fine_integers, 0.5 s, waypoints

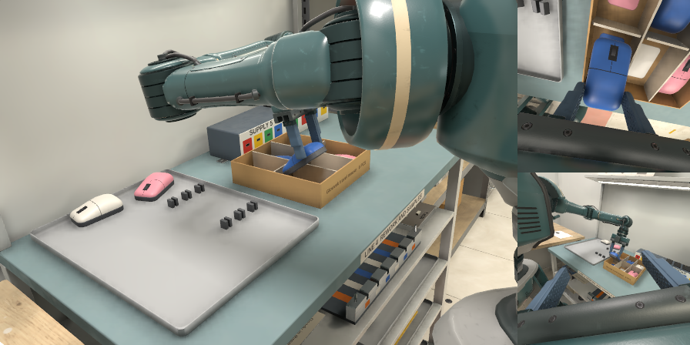R 327 -240 323, 4 100 -7, 93 -1 38, 110. L 446 245 114, -17 -23 -96, 78 -62 1, 57. Base. Camera -413 337 455, 91 2 -41, -1 -100 -7
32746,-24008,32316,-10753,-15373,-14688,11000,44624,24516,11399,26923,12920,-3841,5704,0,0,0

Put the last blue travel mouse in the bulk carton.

32753,-24006,32314,-10752,-15372,-14687,11000,44752,24676,7792,26933,12917,-3814,5244,-5,3,1
